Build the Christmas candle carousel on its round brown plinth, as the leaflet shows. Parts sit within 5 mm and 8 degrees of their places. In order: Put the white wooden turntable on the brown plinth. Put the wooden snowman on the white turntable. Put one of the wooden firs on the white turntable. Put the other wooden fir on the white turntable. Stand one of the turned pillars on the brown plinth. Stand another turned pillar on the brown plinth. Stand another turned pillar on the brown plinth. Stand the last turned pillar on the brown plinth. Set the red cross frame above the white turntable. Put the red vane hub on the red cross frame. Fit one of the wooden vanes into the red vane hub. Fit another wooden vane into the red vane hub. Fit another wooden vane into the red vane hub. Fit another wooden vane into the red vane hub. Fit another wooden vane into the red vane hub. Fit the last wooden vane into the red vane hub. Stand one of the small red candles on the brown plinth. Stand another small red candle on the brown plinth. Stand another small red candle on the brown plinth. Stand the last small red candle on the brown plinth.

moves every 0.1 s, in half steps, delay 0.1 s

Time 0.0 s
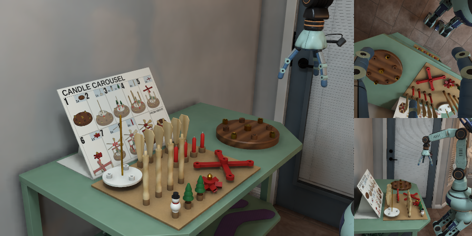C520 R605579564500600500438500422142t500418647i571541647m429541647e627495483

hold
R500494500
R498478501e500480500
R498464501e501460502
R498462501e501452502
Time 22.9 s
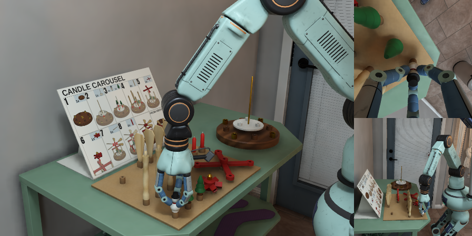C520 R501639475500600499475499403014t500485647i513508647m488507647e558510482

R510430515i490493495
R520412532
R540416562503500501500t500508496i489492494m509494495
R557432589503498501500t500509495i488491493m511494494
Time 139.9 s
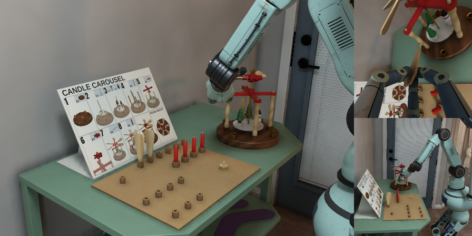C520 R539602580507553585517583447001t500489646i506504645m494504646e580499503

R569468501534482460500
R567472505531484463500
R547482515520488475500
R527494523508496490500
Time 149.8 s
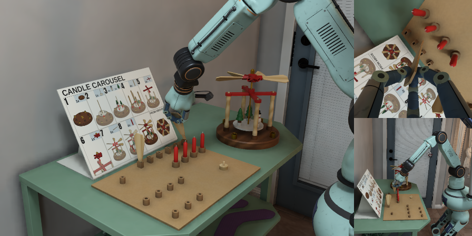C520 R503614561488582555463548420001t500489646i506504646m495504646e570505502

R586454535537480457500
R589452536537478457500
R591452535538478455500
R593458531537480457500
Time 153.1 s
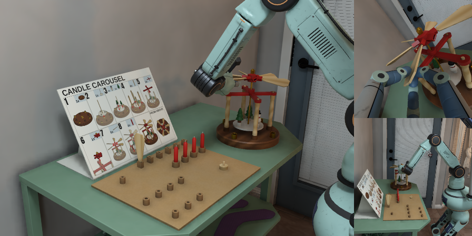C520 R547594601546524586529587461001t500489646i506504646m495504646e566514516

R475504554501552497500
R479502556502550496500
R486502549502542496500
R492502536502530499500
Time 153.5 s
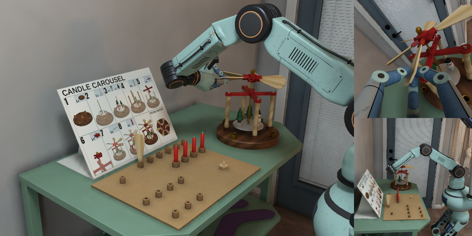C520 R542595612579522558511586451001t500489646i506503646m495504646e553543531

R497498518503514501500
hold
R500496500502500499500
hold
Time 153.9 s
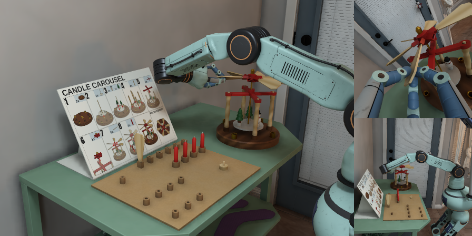C520 R542596615584522549506587451001t500489646i506503646m495504646e552550534

hold
hold
hold
R500502500t500507497i492495495m509495495
Rt500502499i498499499m502499499
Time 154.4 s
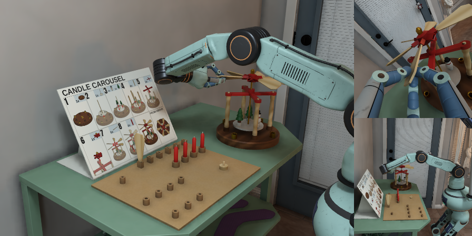C520 R542595615584521549507587451001t500488646i506504646m495504646e552550534

R500502500t500498500i501501500m499501500
Rt500496500i503502500m497501500
Rt500494500i506504500m492504500
Rt500481499i517509500m482510500
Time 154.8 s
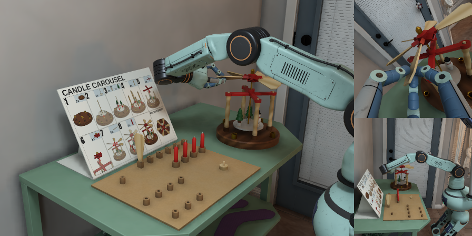C520 R542596615584521549507587451007t500485647i509505646m493505646e552550534

Rt500485500i516509501m483509501
Rt500491500i512507500m487507500
hold
hold
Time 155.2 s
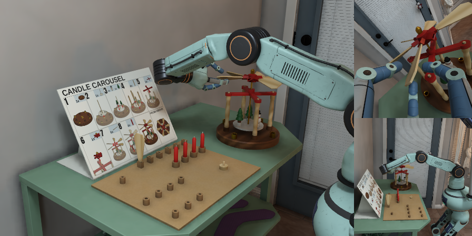C520 R542596615584521549507587451042t500470647i525514646m475515646e552550534

R489496483i501501500
R478488466
R457470451500498507500
R440456443496496517500
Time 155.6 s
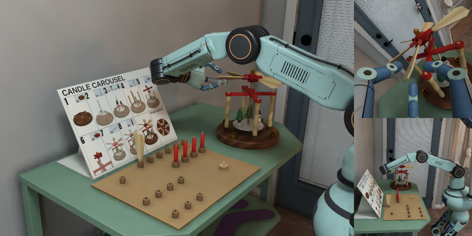C520 R537593609584523550506587451044t500470647i525515646m474515646e550547530

R424458430493494533500
R416474421488492548500
R421498413486492556500
R429522408486492559500
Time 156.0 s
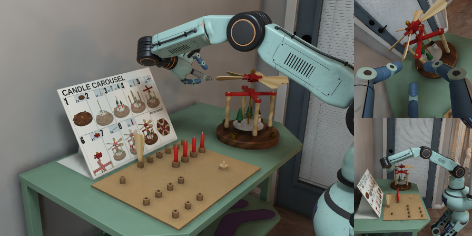C520 R522588595572547552486582445044t500470647i525515646m474515646e549538522

R436538403486490559500
R441546400486490559500
R441548400486492559500
R440548403484492557500
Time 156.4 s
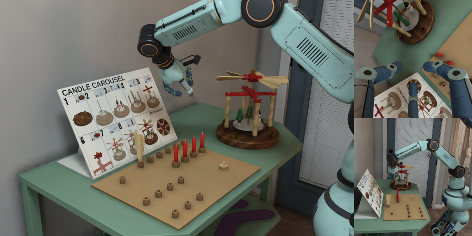C520 R507597573540577550458564436044t500470647i525515646m474515646e555521511

R436546408484492557500
R432544408483492558500
R426540407484492560500
R425538413484492560500
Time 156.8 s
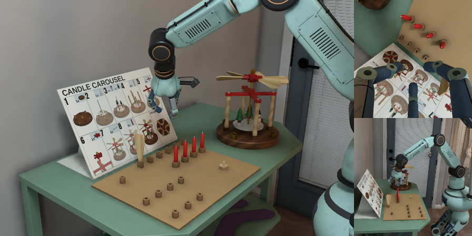C520 R492607553502591542441535427044t500470647i525515646m474515646e563510503

R427540426486492552500
R433544448487492544500
R452544476491494527500
R474538500496498512500
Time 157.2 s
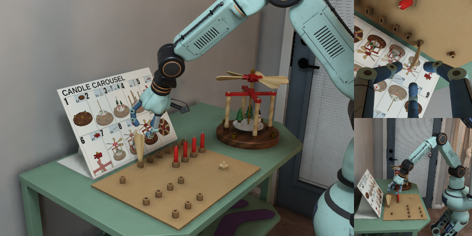C520 R476616538468589532438506422044t500470647i525515646m474515646e564508499

R491524508
hold
hold
hold
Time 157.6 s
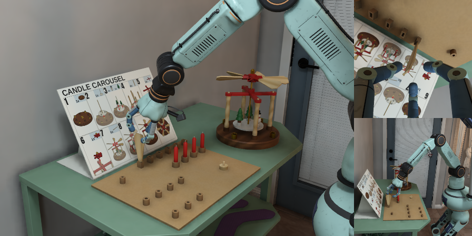C520 R474620539465588531438503422044t500470647i525515646m474515646e561511500

R494512506t500505500i496498500m503498500
R489524512499500498500
R486532516t500505500i496498500m503498500
R486532516499500498500t500505500i496497500m504498500
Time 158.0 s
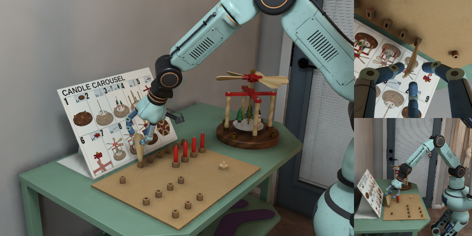C520 R473623540466589531438503422037t500474647i522513646m477514646e559513501

R491526513t500505500i496497500m503498500
R494518509t500505500i496497500m503498500
R498508504t500505500i496498500m504498500
Rt500505500i496498500m504498500
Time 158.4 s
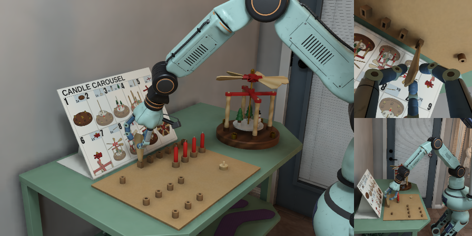C520 R471628543466589531438503422027t500480647i518510646m480512646e556517503

R500500500t500505500i496498500m504498500
Rt500505500i496498500m504498500
Rt500505500i496497500m504498500
Rt500505500i496497500m504498500
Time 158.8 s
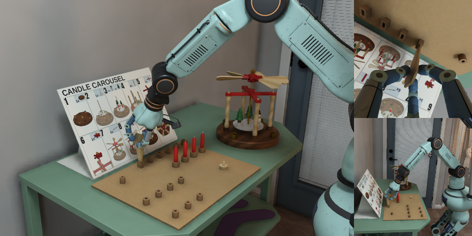C520 R471628543466589531438503422015t500487647i513508647m485509646e556517504

Rt500505500i496497500m504497500
Ri495497500m504497500
Rt500500499i500500499m504497500
Ri501500499m504497500
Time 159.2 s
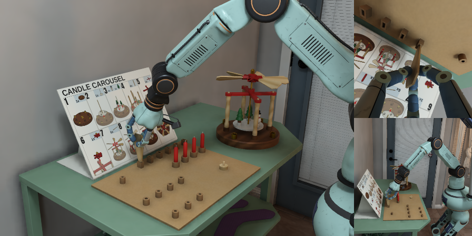C520 R471628543466589531438503422008t500490648i510507648m488507647e556517504

R500498500t500500499m505497499
R500480500m505497500
R506458501503500498500t500504498i496498498m503497497
R535450513513494487500t500509496i491494496m507495495
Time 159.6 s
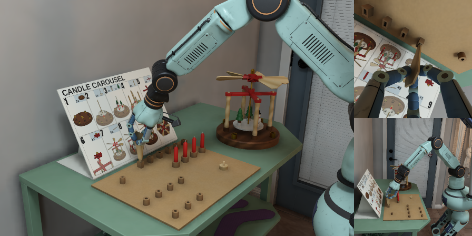C520 R471625543466589531438504422007t500488647i511507646m492505647e556516503

R568452528523486473500t500512494i487492493m511492492
R594458540533480462500t500512494
R609464544538478455500i492493495m510491493
R614466548541476453500i493493495m509491493
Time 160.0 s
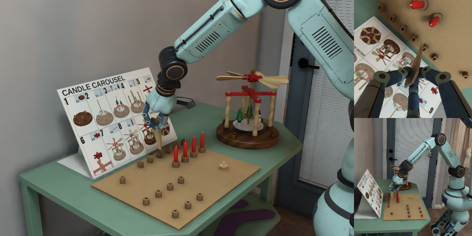C520 R487615550481587545451531419002t500490646i507505645m494505645e564509501

R614462548542476454500
R618456548541476453500
R616454547541478453500
R616454547542478454500
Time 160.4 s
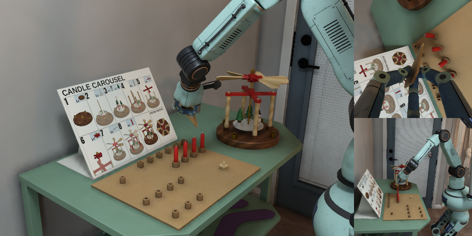C520 R512606561498574567481566427001t500490646i507505645m494505645e573502499

R616456547542476454500i494492495m508490493
R616460547541476453500
R616466547543478451500
R608474547540480455500
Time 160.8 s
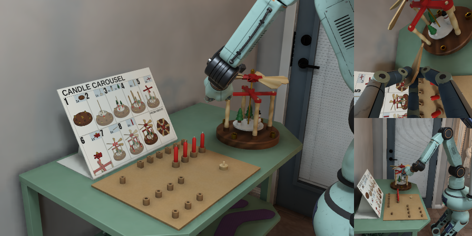C520 R537597572504549587518585451001t500490646i507505645m494504645e582497498

R597480545535480461500
R572490542522488474500i494492495m507490494
R539498535510496489500
R514502522
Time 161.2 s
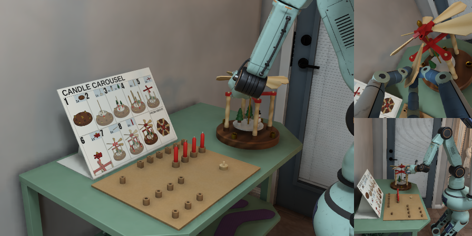C520 R555592582503530595543586472001t500490646i507505645m494504645e585496501

hold
R500500500i495492496
hold
R501500502502500499500
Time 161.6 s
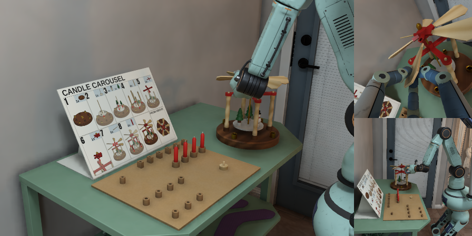C520 R556593583503529596543586473001t500490646i507505645m494504645e585497503

R504500510507498496500m506489495
R507502519510496494500
R511502524
R512502526503498498500t500512493i496492496m506489494
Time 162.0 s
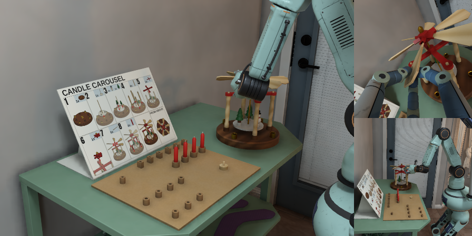C520 R557593587502524597547586478002t500490647i507505645m494504646e584498505

R512500523
R511502521
R507502515
hold
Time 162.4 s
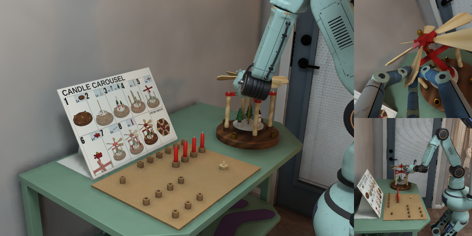C520 R559593591502523597547586479002t500489646i507504645m494504646e584499507

Ri497492496m505490494
hold
hold
hold
R493502504503508501500t499513493i498491497m505490495
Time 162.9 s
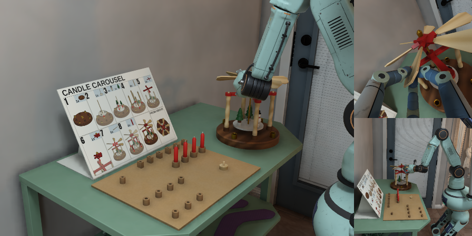C520 R559593591502523597547586479002t500489646i507504645m494504645e584499508

R485506507506514498500
R477512512511522495500
R474516514513526494500
R475514513511524495500
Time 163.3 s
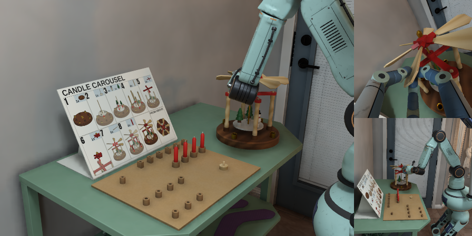C520 R556595593514517597546586478002t500489646i507504645m494504645e578503510

R484508508507516496500
R493504504503508498500
hold
hold
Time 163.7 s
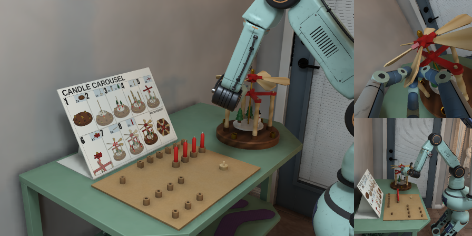C520 R553596595525513596546586477002t500489646i507504645m494504645e569510514

hold
R500502500t500507497i499496499m503495498
R502504499t500501500i499500500m501500500
Rt500498500i502501500m498501500
Rt500496500i504502500m496502500
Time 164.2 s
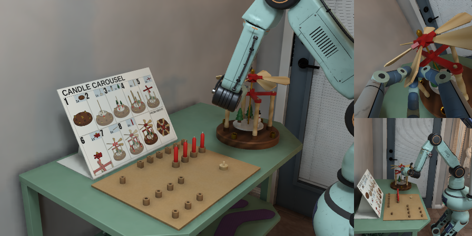C520 R554597595524513596546586477003t500488647i508505645m494505646e569510514

Rt500490499i511505500m489506500
Rt500481499i518510501m481510500
Rt500485500i514508501m484508501
Rt500492500
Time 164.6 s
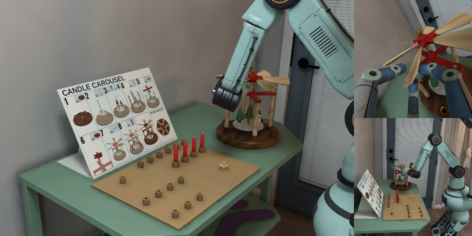C520 R554597595524513596546586477032t500474646i520511646m481511646e569510514

hold
R502498492
R507494474
R507486460499502506500
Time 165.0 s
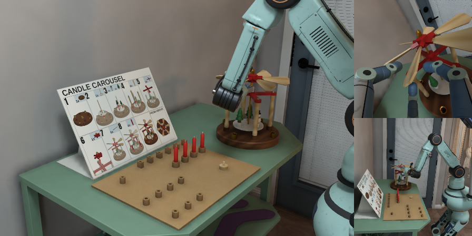C520 R554596593524513596546586477043t500470646i525515646m474514647e569510514

R497474454494502516500
R481474460483502530500
R467488471472504542500
R462504481465506546500
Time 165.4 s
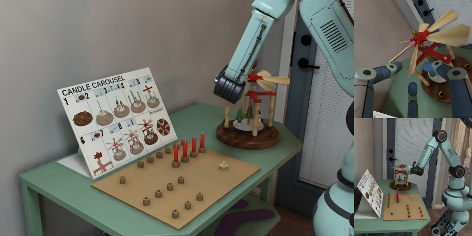C520 R551592584522529593527590466044t500470646i525515646m474514647e577501504

R467518485462506548500
R473524484460506549500
R478524483460508549500
R479524485460508549500
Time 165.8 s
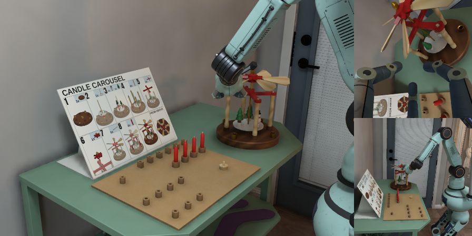C520 R545598580511560579493580440044t500470646i525515646m474514647e587495500

R482526487460508549500
R485528488461510551500
R486530490464512551500
R487532491466514550500
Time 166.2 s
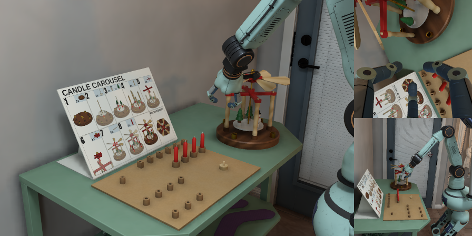C520 R540605577489580559463552423044t500470646i525515646m474514647e593493500

R487534491467516552500
R487536491468516551500
R490540492471518552500
R489544490472520553500
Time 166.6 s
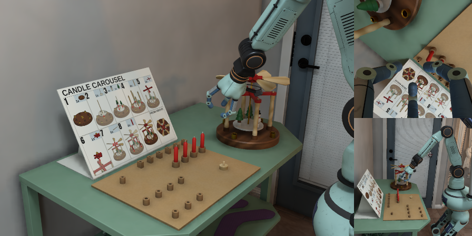C520 R537611575467583545442519421044t500470646i525515646m474514647e594493503

R490550488473522551500
R487554487473524551500
R481562486476526551500
R479562490482522542500
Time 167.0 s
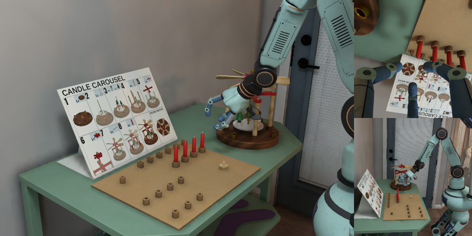C520 R533624572442573536428475435044t500470646i525515646m474514647e589500516

R478548500490514525500
R480530506496506512500
R489514505
hold
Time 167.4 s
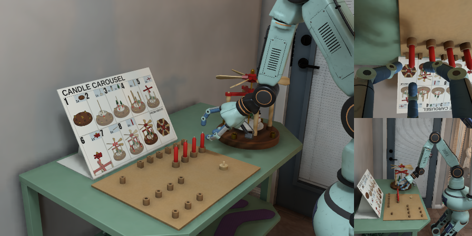C520 R529631572436567537428463442044t500470646i525515646m474514647e584507524

hold
R495510503500498500500t500504500i497498500m504498500
R489520509500496500500
R481526515500496500500t500504500i497498500m504498500
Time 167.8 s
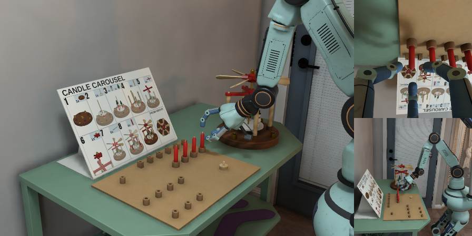C520 R529633573435567536429463441040t500472646i524514646m476514647e583508525

R477528517500496500500m503499500
R481524515t500507498i491495497m509495496
R485518510t500503499i497498499m504498498
R490510504t500508497i490494496m511494495
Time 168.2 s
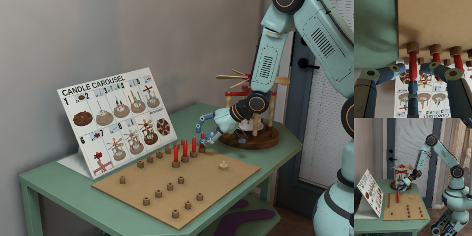C520 R524638576434567535430463439025t500478645i518510645m483510644e579514530

Rt500498501i503502502m496502502
R500500500t500497502
hold
hold
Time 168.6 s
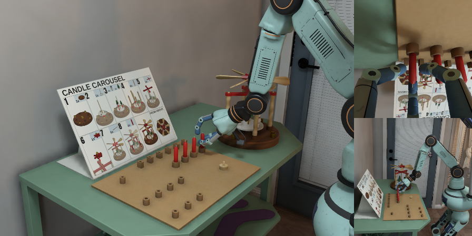C520 R524639576434567535430463439029t500477646i519511646m481511646e579515530

hold
Rt500507501i495497501
Ri492496498
Rt500509499i492495497
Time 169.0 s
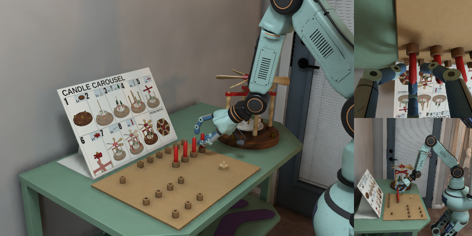C520 R524639576434567535430463439028t500479647i519511647m480512646e579515531

Ri491495496
Ri492495497
Rt500505499i492495497
Rt500507499
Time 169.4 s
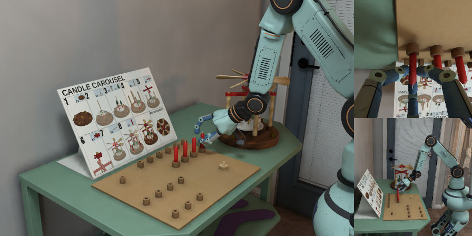C520 R524639576434567535430463439020t500484647i511507645m480512646e579515531

Rt500509498
Rt500510496
Rt500510495i494494496
Rt500509494
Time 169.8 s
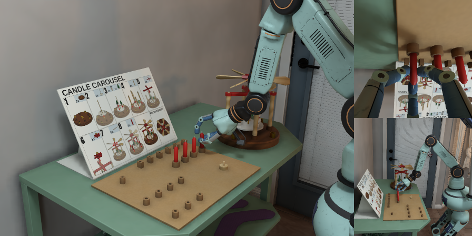C520 R524639576434567535430463439018t500487647i511510646m480512646e579515531

hold
R500496500
R500480500
R506464501500498500500
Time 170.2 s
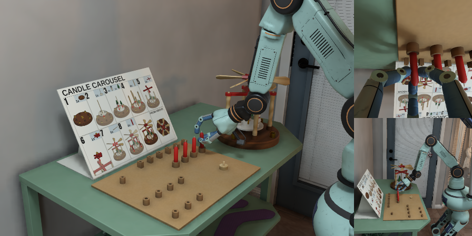C520 R524637576434567535430463439018t500488646i511511646m480512646e580514529

R533456500501496502500
R566460503502492503500
R598474509500488504500
R616494511500486504500
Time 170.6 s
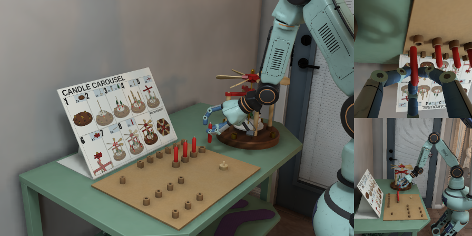C520 R533629577432565533433463436018t500488645i511511645m479512646e586508527

R624500516503484505500
R626500522503482505500
R624498527502482503500
R621496534501482502500
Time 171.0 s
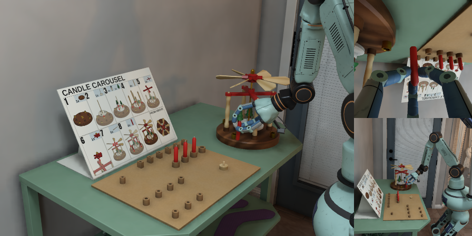C520 R560629581426562525443461428018t500488645i511511645m479512646e602508535

R621492544501480502500
R615492550501480502500
R613490561500480500500
R603488569500480500500
